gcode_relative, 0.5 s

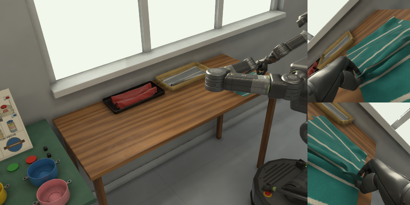R 472 -119 14, 0 0 -100, 100 0 0, 0, tips 15 38 123, 16 57 124, 6 43 71, -10 41 63, -21 40 57. L 467 131 14, 0 0 -100, -100 0 0, 0, tips 15 -38 123, 16 -56 124, 6 -43 71, -10 -41 63, -22 -40 57. Base. Camera -550 1330 937, 71 -44 -55, -56 -83 -6

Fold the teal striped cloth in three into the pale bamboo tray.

T1 G91 G1 X0.7 Y0.2 Z3.0 A0.0 B0.0 C0.0 S0.1
T1 M100 (thumb) 1.6 13.8 -3.2
T1 M100 (index) 2.2 -13.7 -3.2
T1 M100 (middle) 0.2 0.0 -0.9
T1 M100 (ring) 0.1 -0.8 -1.4
T1 M100 (little) 0.3 -0.8 -0.7
T2 G91 G1 X-0.1 Y0.4 Z2.6 A0.0 B0.0 C0.0 S0.1
T2 M100 (thumb) 1.8 -13.9 -4.7
T2 M100 (index) 2.0 12.6 -4.0
T2 M100 (middle) -0.1 0.1 -0.4
T2 M100 (ring) 0.2 1.2 -0.2
T2 M100 (little) 1.4 0.9 -0.5
